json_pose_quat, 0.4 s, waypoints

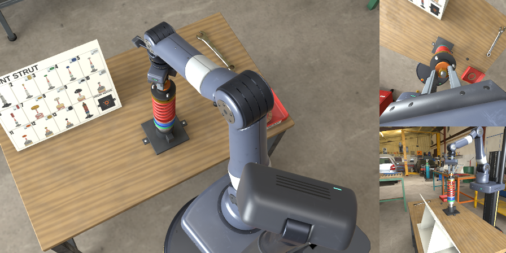R 486 -27 405, 0 -1 -100, 53 -85 1, 28. Base. Camera -39 360 1584, 28 -28 -92, -64 -77 4
{"arm": {"position": [0.486, -0.027, 0.405], "rotation": [0.004, 0.962, 0.273, 0.001], "gripper": 0.028}, "base": [0.000, 0.000, 0.000]}

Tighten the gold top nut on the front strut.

{"arm": {"rotation": [0.004, 0.795, 0.606, 0.001]}}
